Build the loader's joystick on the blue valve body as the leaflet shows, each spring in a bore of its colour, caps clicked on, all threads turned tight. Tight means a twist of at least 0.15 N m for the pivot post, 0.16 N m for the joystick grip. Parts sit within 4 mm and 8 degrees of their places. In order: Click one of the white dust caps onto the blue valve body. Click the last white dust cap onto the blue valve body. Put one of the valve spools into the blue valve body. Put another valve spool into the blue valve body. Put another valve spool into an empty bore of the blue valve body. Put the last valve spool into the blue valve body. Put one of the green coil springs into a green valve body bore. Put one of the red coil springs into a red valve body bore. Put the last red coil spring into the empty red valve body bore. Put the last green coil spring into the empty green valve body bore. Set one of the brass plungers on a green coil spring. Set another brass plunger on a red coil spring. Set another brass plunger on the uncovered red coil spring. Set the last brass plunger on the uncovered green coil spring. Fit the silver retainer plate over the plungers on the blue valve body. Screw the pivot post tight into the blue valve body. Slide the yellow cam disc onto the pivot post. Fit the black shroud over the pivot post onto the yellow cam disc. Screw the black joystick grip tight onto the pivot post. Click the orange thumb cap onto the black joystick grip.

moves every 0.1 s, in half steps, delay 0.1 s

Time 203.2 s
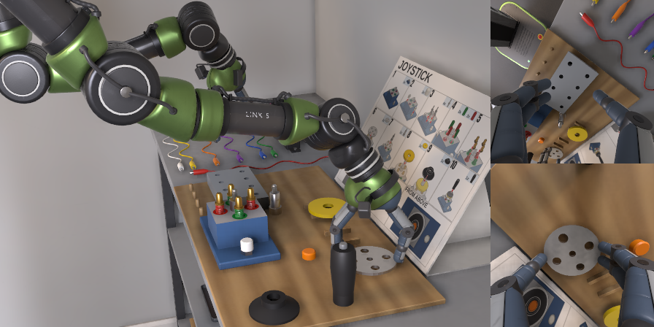C522 R546642498498600501403498525076t500453646i512546647m488546647e453556474 L485614584495600495572507569063t500541645i512461647m488460647e390573564

hold
R498500499498500501500
hold
hold
hold
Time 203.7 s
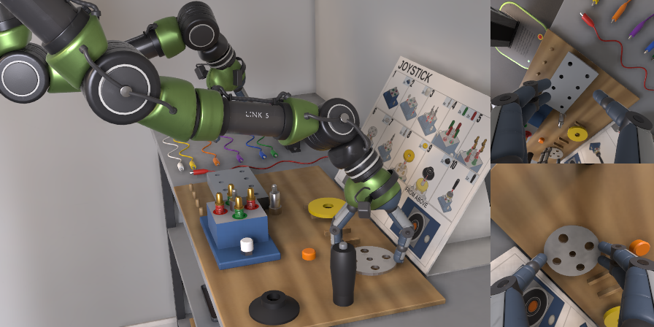C522 R546642498499600500403499525076t500453646i512546647m488546647e453556474 L485614584495600495572507569063t500541645i512461647m488460647e390573564

Rt500505500i500495500m500495500
hold
Rt500505500i500495500m500495500
Rt500505500i500495500m500499500
Rt500505500i500500499
Rt500505500
Rt500505500
Rt500505500
Rt500505500i500499501
Rt500504500i500496501m500496500
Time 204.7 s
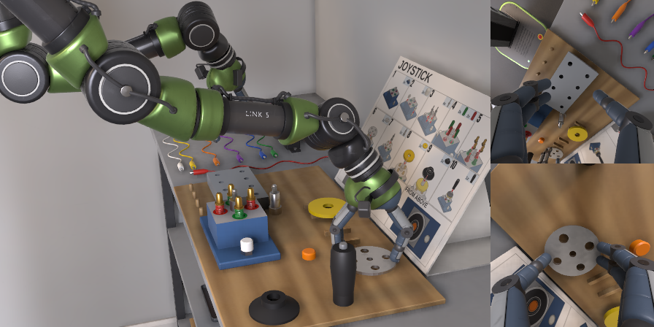C522 R546642498499600500403499525067t500460645i512544646m488544647e453556474 L485614584495600495572507569063t500541645i512461647m488460647e390573564

Rt500509499i500492500m500492500
Rt500513498i500489499m500489499
hold
R498498499
R498492499
R496482499
R498468501
R498454501
R487444504
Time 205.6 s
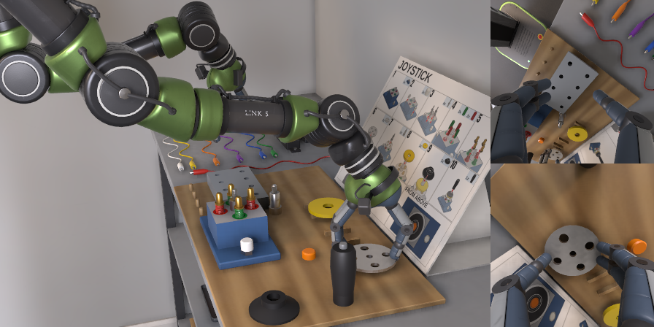C522 R546640498498600500403498525067t500460645i512544647m488544647e452557474 L485614584495600495572507569063t500541645i512461647m488460647e390573564

R470436510500498500500
R446434521500496500500
R422434532
R404436537500496500500
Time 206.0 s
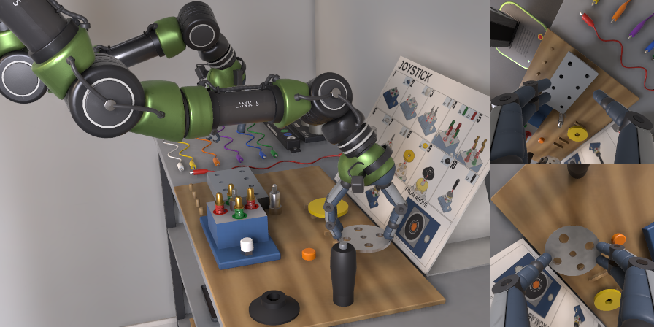C522 R542630500499600500403499524067t500460645i512544647m488544647e446561473 L485614584495600495572507569063t500541645i512461647m488460647e390573564

R393440542500494500500
R390444543
R388448546501494502500
R388452546
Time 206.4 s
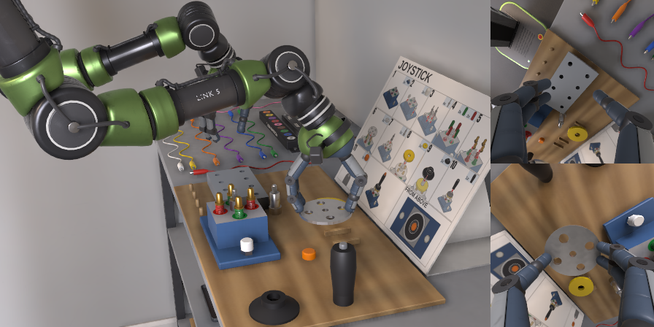C522 R526620507499600500402499521067t500460645i512544647m488544647e432567471 L485614584495600495572507569063t500541645i512461647m488460647e390573564

R386458546501494502500
R386464544
R386470544501494502500
R393482542
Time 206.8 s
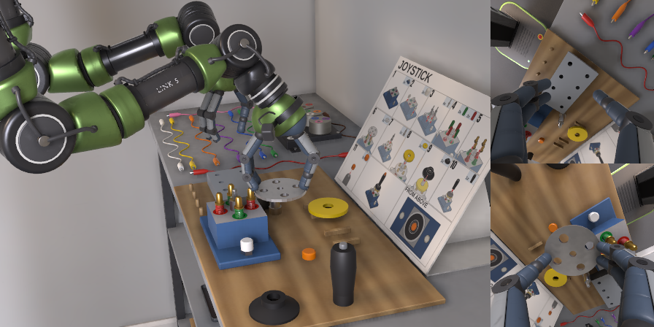C522 R507613514499600500402499519067t500460645i512544647m488544647e420571468 L485614584495600495572507569063t500541645i512461647m488460647e390573564

R408496536501496502500
R433508527501496502500
R461516515
R479516508
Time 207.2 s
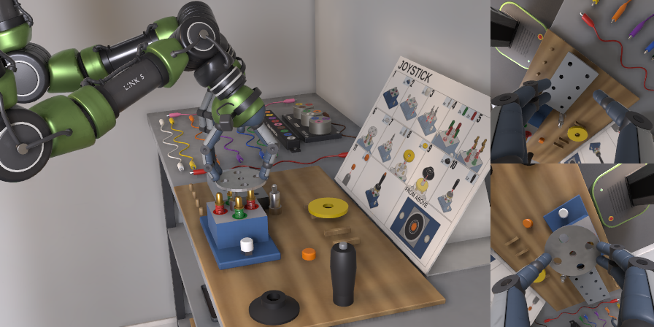C522 R492611521499600500401498516067t500460645i512544647m488544647e413573466 L485614584495600495572507569063t500541645i512461647m488460647e390573564

R490512503
hold
hold
hold
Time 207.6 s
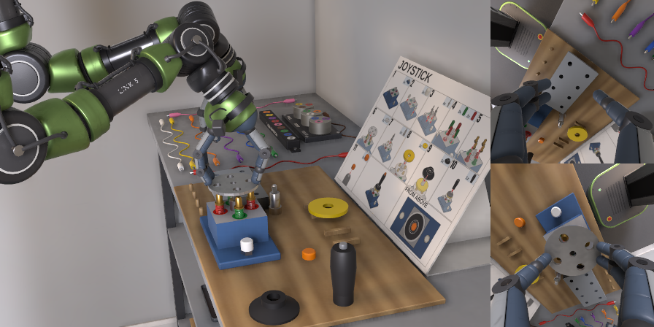C522 R489614522498600500401498515067t500460645i512544647m488544647e412573465 L485614584495600495572507569063t500541645i512461647m488460647e390573564

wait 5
R498500501
R499502504498500499500
R502504508
R502506508498498499500
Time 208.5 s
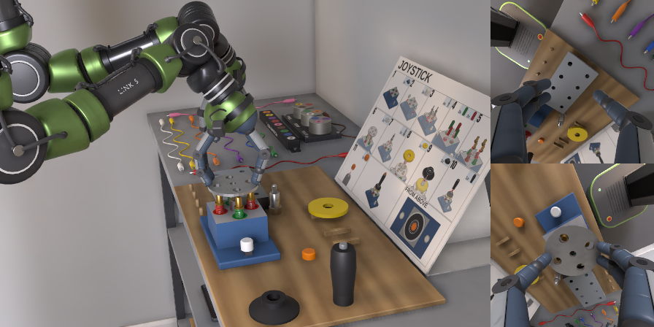C522 R489614522498600500401498515067t500460645i512544647m488544647e412573465 L485614584495600495572507569063t500541645i512461647m488460647e390573564

R501506504
R498508501
R498510499
R498510499
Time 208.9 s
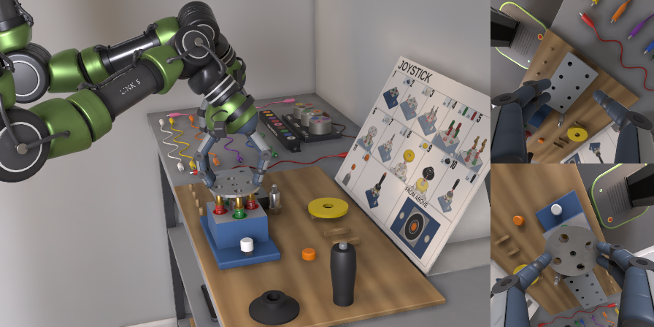C522 R490615523498600499401499515067t500460645i512544647m488544647e412573466 L485614584495600495572507569063t500541645i512461647m488460647e390573564

R498510499
R498510499
R499512498
R500512500
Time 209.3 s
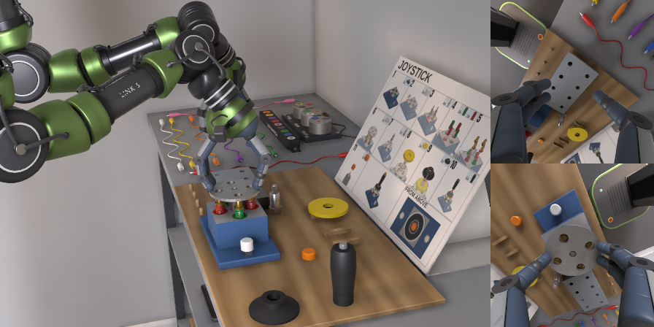C522 R489617523498600499401499515067t500460645i512544647m488544647e412573466 L485614584495600495572507569063t500541645i512461647m488460647e390573564

R500510500
R498510499
R498510499
R498508499
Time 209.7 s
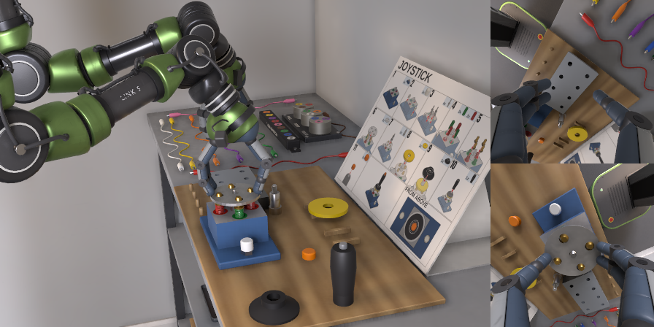C522 R490619523498600499401499515067t500460645i512544647m488544647e412573465 L485614584495600495572507569063t500541645i512461647m488460647e390573564

R498506499
hold
hold
hold
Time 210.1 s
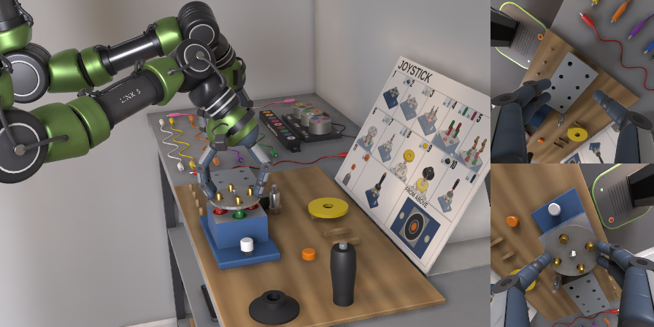C522 R490621523498600499401499515067t500460645i512544647m488544647e412573465 L485614584495600495572507569063t500541645i512461647m488460647e390573564

hold
Rt500508499i500492500m500493500
Rt500499500i500499500m500499500
Rt500493500i500503500m500503500
Rt500492500
R500498500t500492500m500504500
R500496500t500494500m500502500
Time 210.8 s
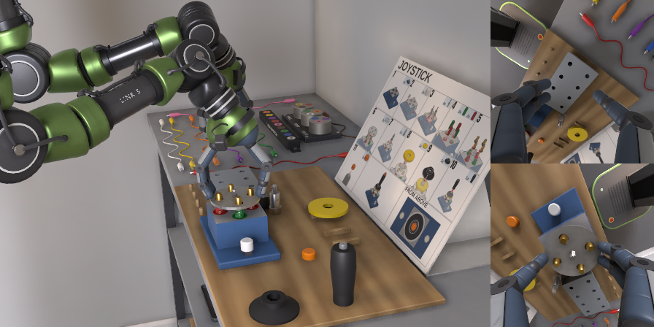C522 R489621523498600499401499515075t500453645i512546647m488546647e412573465 L485614584495600495572507569063t500541645i512461647m488460647e390573564

R498490501t500499500
R498484499
R498478501
R508474512501504504500t500501500
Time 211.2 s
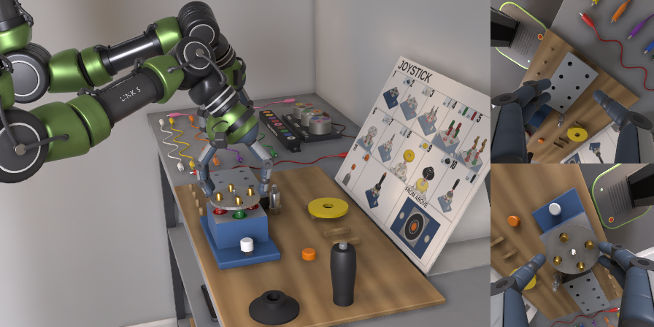C522 R490619523498600499401499515079t500451645i512547647m488547647e412573465 L485614584495600495572507569063t500541645i512461647m488460647e390573564

R520474528503510510500
R539484551503514518500
R556496574506518523500
R568510587507520525500
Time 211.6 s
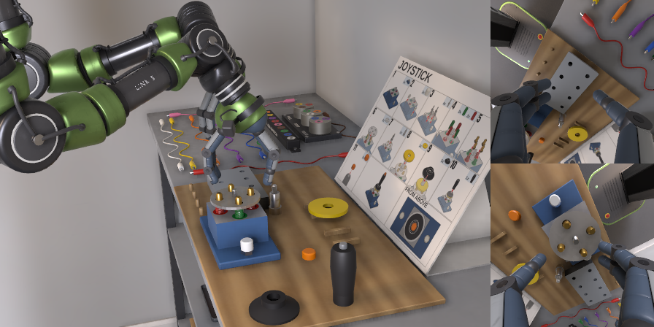C522 R493616528492600501402492520078t500451645i512547647m488547647e417571470 L485614584495600495572507569063t500541645i512461647m488460647e390573564

R571520592509522525500
R563522584508520523500
R552520569507518519500
R536514548506514515500
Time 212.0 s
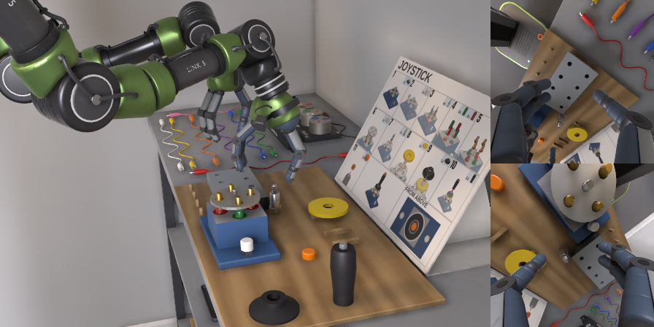C522 R505620544478597506408477530078t500451645i512547647m488547647e434563485 L485614584495600495572507569063t500541645i512461647m488460647e390573564

R521510530505510511500
R511506516
R504502505503504503500
R502500501
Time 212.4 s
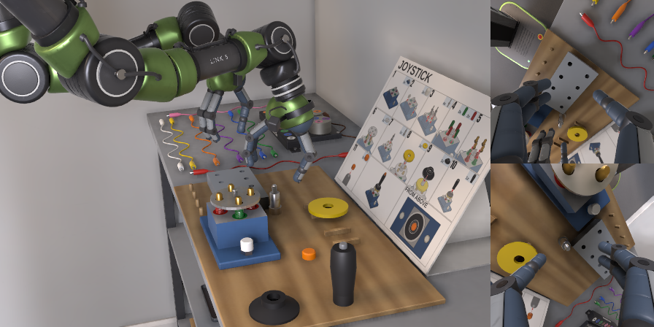C522 R509621549472596510411471535078t500451645i512547647m488547647e443556492 L485614584495600495572507569063t500541645i512461647m488460647e390573564

hold
hold
hold
hold
R498498499
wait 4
R499498496
hold
hold
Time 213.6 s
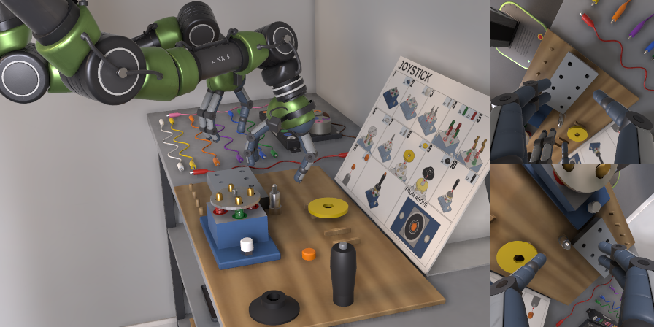C522 R509622549472595511411470535078t500451645i512547647m488547647e444555492 L485614584495600495572507569063t500541645i512461647m488460647e390573564

hold
R498514499t500505500i500496500m500496500 L501498518
R496530499i500495500m500495500 L505498540
R496550499t500505500i500495500m500495500 L511498570
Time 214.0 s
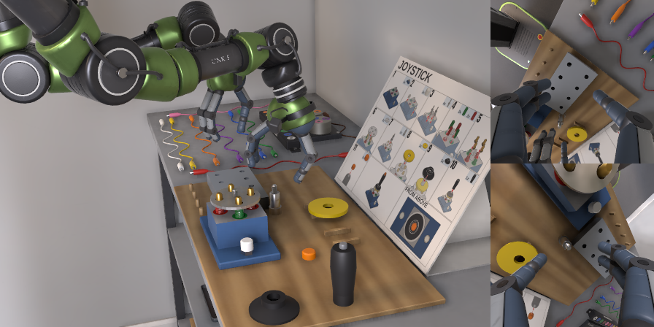C522 R509623549472595511411470535074t500454645i512545647m488545647e444555492 L485614585495600495572507569063t500541645i512461647m488460647e390573564

R498560499t500505500i500495500m500495500 L514498594
R498560499t500505500i500495500m500495500 L517498614
R499552498t500505500i500495500m500495500 L518498626
R498538499t500505500i500495500m500495500 L519498630
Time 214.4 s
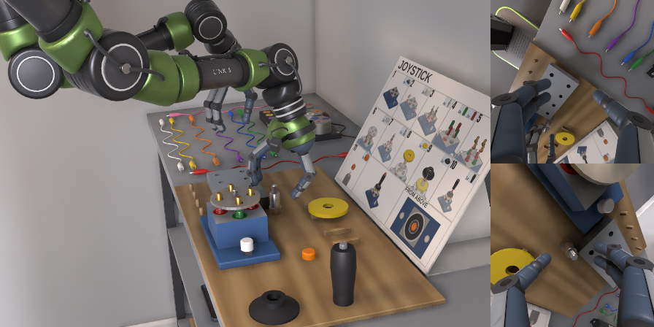C522 R509632549472595511411470535062t500460645i512539647m488540647e445554493 L488614601495600495572507569063t500541645i512461647m488460647e395572567

R497526497t500505500i500495500m500495500 L519498628
Rt500505500i500495500m500495500 L515498612
Rt500505500i500495500m500495500 L511496592
Rt500505500i500495500m500495500 L508496566
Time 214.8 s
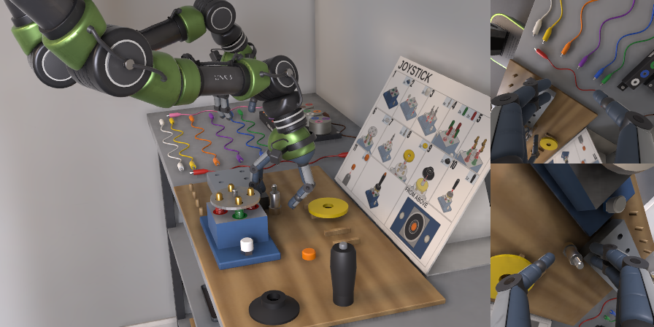C522 R509637549472595511411470536051t500466645i512533647m488534647e446553494 L491614622495600495572508569063t500541645i512461647m488460647e403569575

R498498499500498500500t500505500i500495500m500495500 L506496544
Rt500505500i500495500m500495500 L502498522
Rt500505500i500495500m500495500
Rt500505500i500495500m500495500
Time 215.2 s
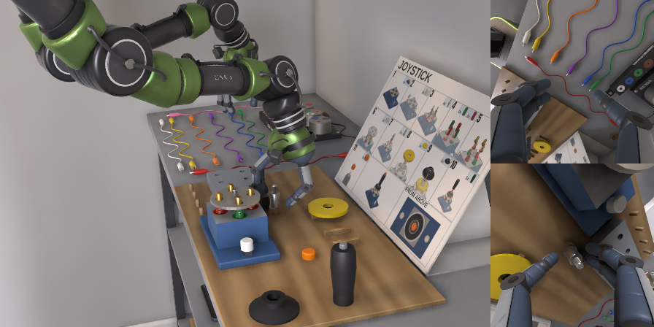C522 R509637549472595511411470535039t500472645i512528647m488528647e446553495 L492614629495600495572507569063t500541645i512461647m488460647e406567579

Rt500505500i500495500m500495500
R499498496t500505500i500495500m500495500
Rt500505500i500495500m500495500
Rt500505500i500495500m500495500
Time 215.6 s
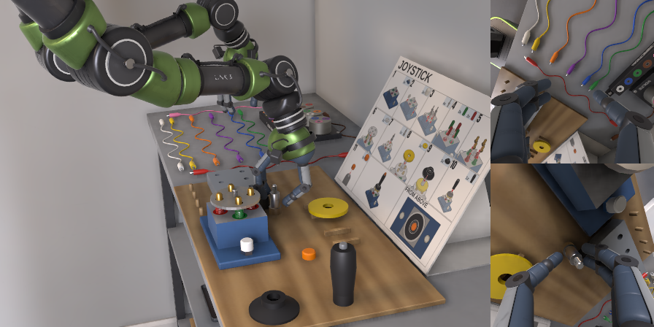C522 R509637549472595510411470535027t500478645i512522647m488522647e446553495 L492614629495600495572507569063t500541645i512461647m488460647e406567579

Rt500505500i500495500m500495500
Rt500505500i500495500m500495500
Rt500505500i500495500m500495500
Rt500505500i500495500m500495500
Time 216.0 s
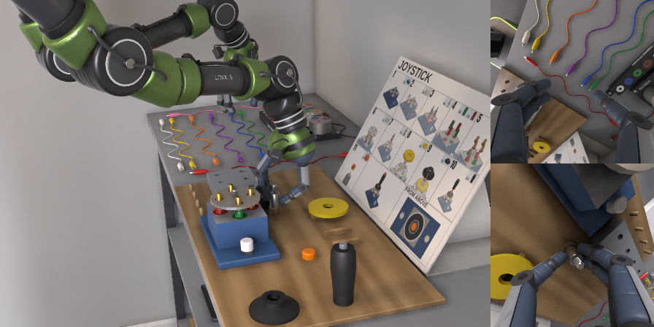C522 R509637549472595510411470535015t500484645i512516647m488517647e446553495 L492614629495600495572507569063t500541645i512461647m488460647e406567579

Rt500499500i500494500m500499500
Rt500503498i500497498m500497498
Rt500508496i500495497m500494497
Rt500511496i500495497m500493497
R498496499t500508498i500496499m500495499
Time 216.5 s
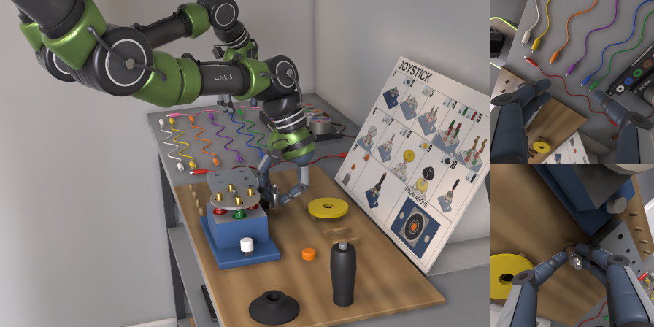C522 R509637549472595510411470535012t500485645i512513646m488514646e446553495 L492614629495600495572507569063t500541645i512461647m488460647e406567579

R498488499t500507498
R499482498i500495498
R515474500m500494498
R531466506502498499500t500507497i500494498
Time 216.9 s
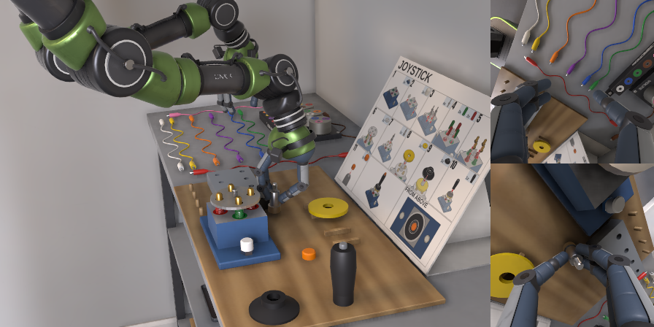C522 R509636549472595510411470535011t500486645i512514647m488515647e446553494 L492614629495600495572507569063t500541645i512461647m488460647e406567579

R541450520502496499500
R539432537500494500500
R521418554500492500500m500493498
R502408568500490500500t500508497
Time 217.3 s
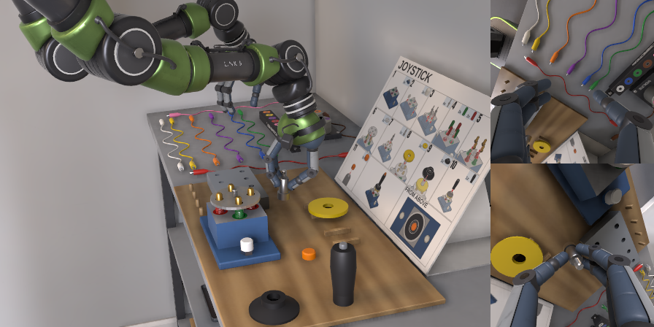C522 R514629552472595511410470533010t500486645i512514646m488515647e451548497 L492614629495600495572507569063t500541645i512461647m488460647e406567579

R481408574500490500500
R469412575500490500500i500494498
R462426566500492500500t500509496i500493497m500492497
R466440555500492500500
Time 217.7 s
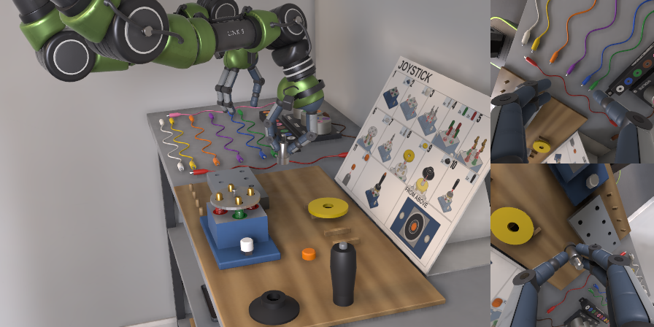C522 R514614564471595509409470528010t500486645i512513646m488514647e452543504 L492614629495600495572507569063t500541645i512461647m488460647e406567579

R471458537500494500500
R480472524
R489484511500496500500
hold
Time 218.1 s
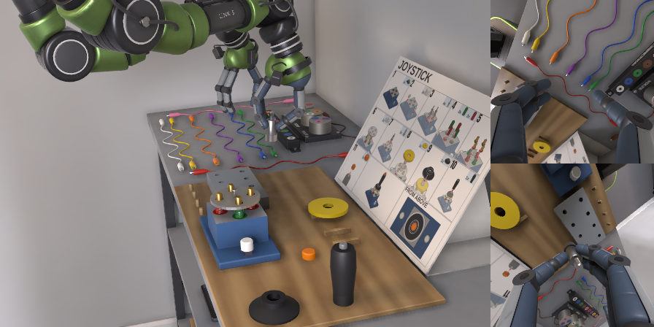C522 R509606572471596507408470525010t500486645i512513646m488514646e450541508 L492614629495600495572507569063t500541645i512461647m488460647e406567579

hold
hold
R497498497
hold
hold
L499496496
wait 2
L499498496 B498497500
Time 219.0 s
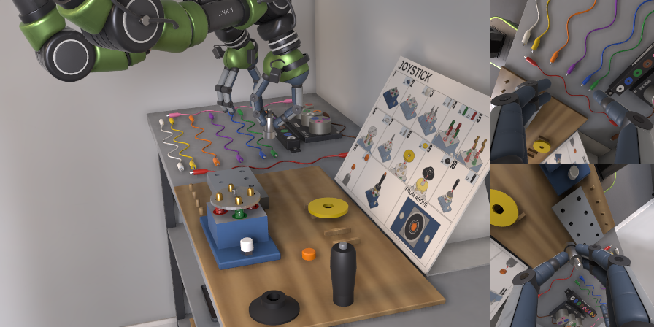C522 R508606573471596507407470524010t500486645i512513646m488514646e450540509 L492614629495600495572507569063t500541645i512461647m488460647e406567579

B492489500
B484478500
B477467500
B471458499
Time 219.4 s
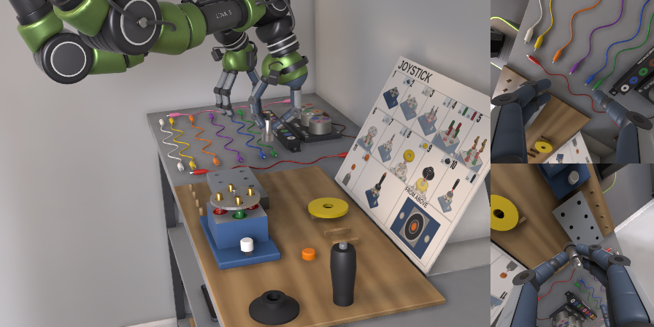C522 R507606570471595506408470524010t500486645i512513646m488514646e448541504 L491615625495600495572508569063t500541645i512461647m488460647e404567574

B466452499
B464450499
B466451500
B469455500
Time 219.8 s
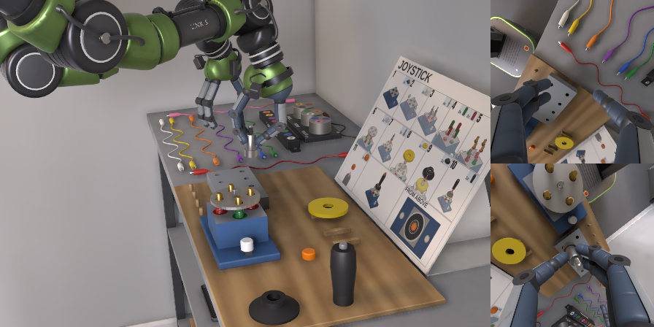C522 R497605545471595507407470524010t500486645i512513646m488514646e439541481 L481613600495600496573507568063t500541645i512461647m488460647e395567551

B474463500
B480472499
B488483499
hold
